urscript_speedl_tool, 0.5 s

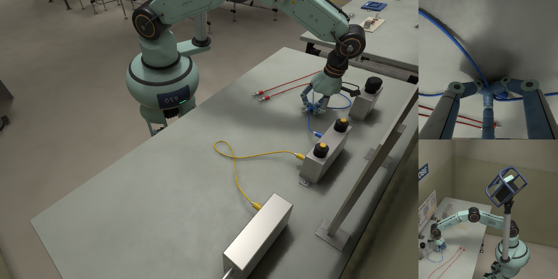R 330 565 696, -17 98 7, -87 -12 -49, 0, tips 0 0 131, 10 6 128, -7 4 131. Camera 1430, -5 71 71, 100 6 0

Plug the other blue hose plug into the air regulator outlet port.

speedl(in_tool([-0.006, 0.006, -0.046, 0.00, 0.00, 0.00]), a=5)
rq_move(240)
set_thumb([0.000, -0.006, 0.013])
set_index([0.012, 0.007, 0.017])
set_middle([-0.010, 0.006, 0.021])
